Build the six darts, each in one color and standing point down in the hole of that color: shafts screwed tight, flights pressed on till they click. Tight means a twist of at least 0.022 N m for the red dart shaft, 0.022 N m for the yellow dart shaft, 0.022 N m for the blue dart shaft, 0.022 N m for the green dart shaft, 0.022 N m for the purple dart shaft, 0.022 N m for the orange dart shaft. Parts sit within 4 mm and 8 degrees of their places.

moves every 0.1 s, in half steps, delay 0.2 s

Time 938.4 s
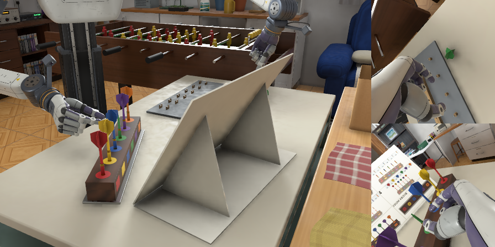C524 R444586455596528497497500400007t515531624i515563626m507543574r490540566l478539559e326566518 L566583561454585472482461410028t515483624i515424625m506456574r490459566l478461559e542506618

L551544551496530501500
L538532537498522500500
L523520522498514500500
L510510510
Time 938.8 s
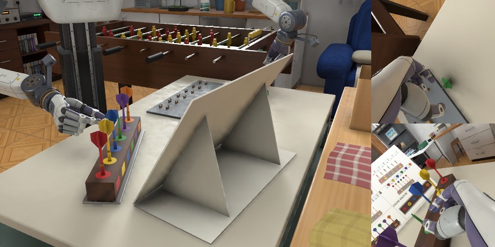C524 R444586456596528497497500400007t515531624i515563626m507543574r490540566l478539559e326566518 L579593574446582481462457418028t515483624i515424625m506456574r490459566l478461559e541509617

hold
hold
hold
L495508495500502498500
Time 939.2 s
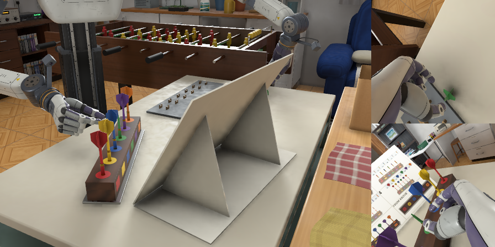C524 R444586455596528497497500400007t515531624i515563626m507543574r490540566l478539559e326566518 L582596577445582484458456421028t515483624i515424625m506456574r490459566l478461559e541511616

L488520492498504498500
L482532491498506498500
L478536490498506498500
L478536490498504498500
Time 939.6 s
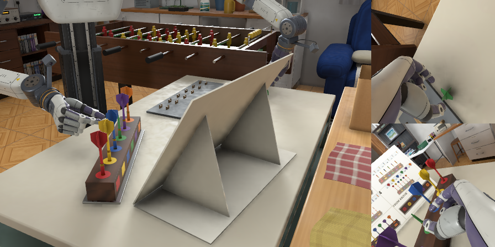C524 R444586455596528497497500400007t515531624i515563626m507543574r490540566l478539559e326566518 L580599576445582484456456422028t515483624i515424625m506456574r490459566l478461559e541511616

L482528493
L487520497
L493510497
L498504498
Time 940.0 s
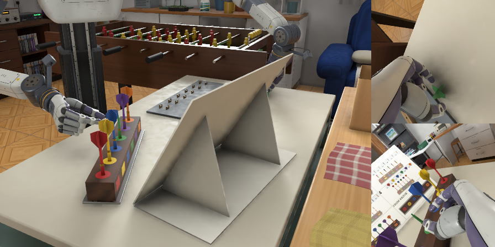C524 R444586455596528497497500400007t515531624i515563626m507543574r490540566l478539559e326566518 L577605574446582485454455424028t515483624i515424625m506456574r490459566l478461559e541513616

L498504498
hold
Li501499501
Lt500495500i501504501
hold
Li500506500
